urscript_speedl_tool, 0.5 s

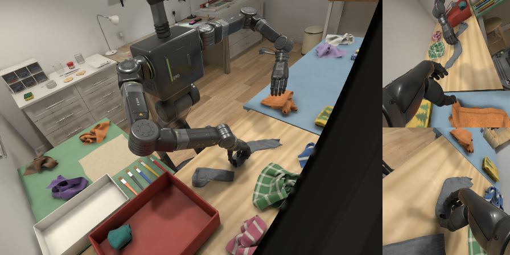R 71 790 682, -11 99 -10, 73 14 67, 36, tips 15 21 125, 21 72 125, 4 73 125, -13 73 122, -28 75 109. L 323 651 985, -3 100 -7, 39 7 92, 60, tips 15 -9 124, 21 -84 125, 4 -84 125, -13 -85 122, -28 -87 109. Base. Camera 1619, -11 64 76, 99 17 0

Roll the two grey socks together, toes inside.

speedl(in_tool([-0.014, -0.044, -0.056, -0.07, 0.05, 0.46]), a=5) # right
rq_move(131) # right
set_thumb([0.000, -0.006, 0.000]) # right
set_index([0.000, 0.007, 0.000]) # right
set_middle([0.000, 0.008, 0.000]) # right
set_ring([0.000, 0.007, 0.000]) # right
set_little([0.000, 0.006, -0.001]) # right
speedl(in_tool([0.000, 0.000, 0.000, 0.00, 0.00, 0.00]), a=5) # left
rq_move(96) # left
set_thumb([0.000, 0.000, 0.000]) # left
set_index([0.000, 0.000, 0.000]) # left
set_middle([0.000, 0.000, 0.000]) # left
set_ring([0.000, 0.000, 0.000]) # left
set_little([0.000, 0.000, 0.000]) # left
set_base([0.000, 0.000, 0.000])
